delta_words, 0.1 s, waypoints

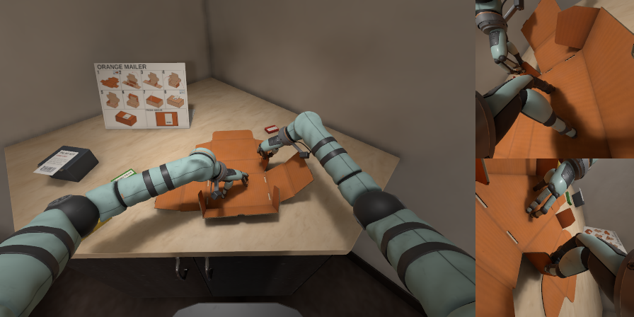R 107 486 510, -3 95 31, -100 -2 -1, 0, tips 13 30 105, 18 43 106, 3 44 105. L -10 530 386, 1 100 1, -83 2 -55, 81, tips 13 7 104, 17 -86 105, 3 -89 104. Base. Head 0 41. Camera 543, 0 70 72, 100 0 0

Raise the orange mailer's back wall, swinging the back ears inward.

R left 4 down 1 away 1 close 1t503524488i498484492m501494496 L left 2 down 8 near 1 tipnear 1 tipleft 1 close 1t500500500i500497499m501500501 B500500500 E497499
